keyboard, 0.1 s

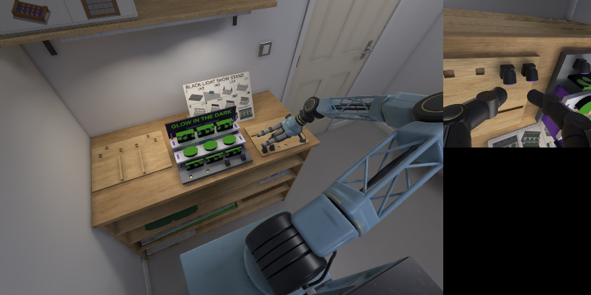R 300 829 747, -47 88 9, -82 -39 -42, 29, tips 0 -27 175, 30 125 157, 0 25 178, -30 125 157. Base. Camera 1779, 0 77 64, 100 0 0

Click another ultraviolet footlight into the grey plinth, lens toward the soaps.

> a2 f11
